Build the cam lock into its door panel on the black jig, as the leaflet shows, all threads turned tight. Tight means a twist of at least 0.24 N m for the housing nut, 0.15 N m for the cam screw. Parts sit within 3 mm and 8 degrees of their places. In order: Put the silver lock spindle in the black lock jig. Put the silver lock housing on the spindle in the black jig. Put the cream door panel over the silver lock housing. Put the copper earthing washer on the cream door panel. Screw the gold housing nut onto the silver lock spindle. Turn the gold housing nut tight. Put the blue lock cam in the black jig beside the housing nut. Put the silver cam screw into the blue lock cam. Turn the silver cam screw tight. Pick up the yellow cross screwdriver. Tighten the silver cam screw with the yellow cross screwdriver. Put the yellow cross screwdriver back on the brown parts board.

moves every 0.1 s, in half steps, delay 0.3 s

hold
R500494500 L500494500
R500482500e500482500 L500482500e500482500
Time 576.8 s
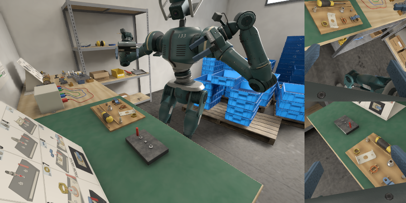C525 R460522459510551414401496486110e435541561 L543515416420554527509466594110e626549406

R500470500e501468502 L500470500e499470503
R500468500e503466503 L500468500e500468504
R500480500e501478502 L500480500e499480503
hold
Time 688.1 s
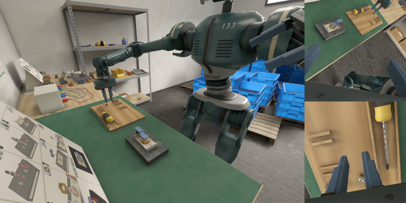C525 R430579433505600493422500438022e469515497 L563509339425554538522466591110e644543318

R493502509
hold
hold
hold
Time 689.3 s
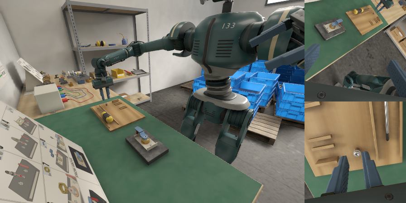C525 R422580444500600500422500438022e470514499 L563509339425554538522466591110e644543318

R498524496501524502500e494502490
R498530494500524500500
R498528496500516500500
R500526500
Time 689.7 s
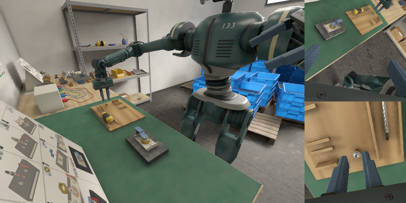C525 R422583443500600500416500446022e470515499 L563509339425554538522466591110e644543318

hold
R500504500
hold
hold
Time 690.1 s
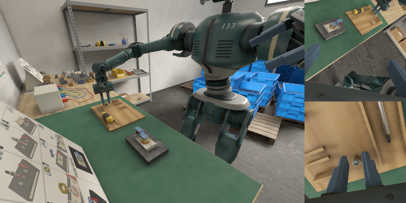C525 R422588443500600500412500452022e470516497 L563509339425554538522466591110e644543318

R500500500
R498500501500500500478
hold
R500500500
hold
R500498500
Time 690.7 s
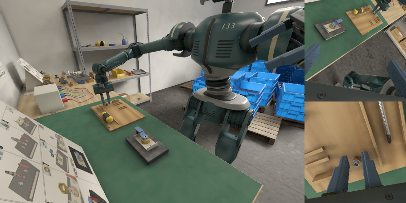C525 R422588443500600500412500452012e469516497 L563509339425554538522466591110e644543318

R500484500
R501464497
R513446484500490500500
R526440463500478500500
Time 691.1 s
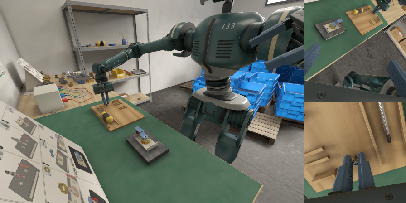C525 R422588443500600500412500452010e470516497 L563509339425554538522466591110e644543318

R544454439500464500500
R555476419502452499500
R561488412501446497500
R563490411499448498500
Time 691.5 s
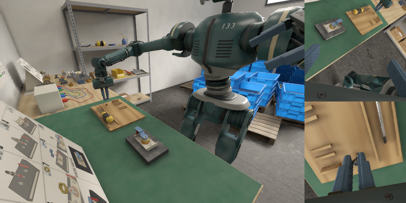C525 R424578439499600500416499446010e469514498 L563509339425554538522466591110e644543318

R561488412500448500500
R563488411500448500500
R563490411499448498500
R563492411499446498500
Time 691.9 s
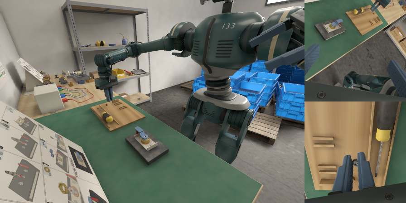C525 R439574419500600500445500416010e465516487 L563509339425554538522466591110e644543318

R561494412500446500500e489498425
R563496411500448500500e493500419
R562496410499448498500
R563500411499448498500
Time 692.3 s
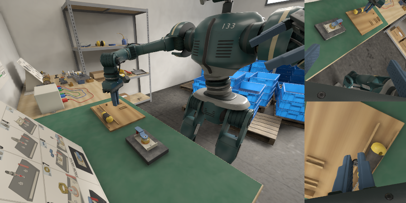C525 R451572403500600500477500403010e463517476 L563509339425554538522466591110e644543318

R563500411500446500500
R563500411500446500500
R563500411500448500500
R563500411500448500500
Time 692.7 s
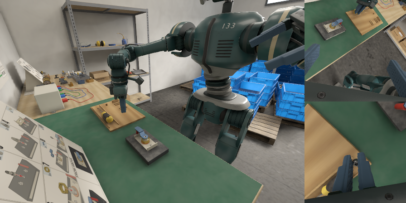C525 R464571384500600500516500401010e462518458 L563509339425554538522466591110e644543318

R560500415500450500500
R553502424500456500500
R537508448499468498500
R520514470499482498500
